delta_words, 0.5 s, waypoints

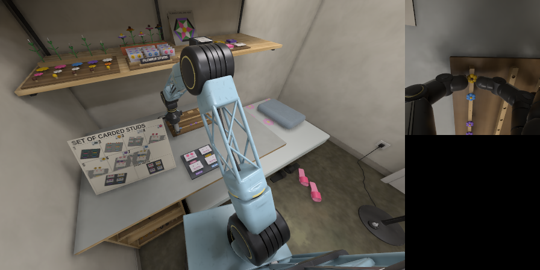R -198 687 710, -3 100 5, -45 -6 89, 12, tips 0 -19 157, 30 119 162, 0 16 160, -30 118 163. Base. Camera 1496, 0 72 69, 100 0 0

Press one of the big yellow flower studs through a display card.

R up 9 tipaway 0 close 12t500502499i500495504m500497499r500496502 B500500500
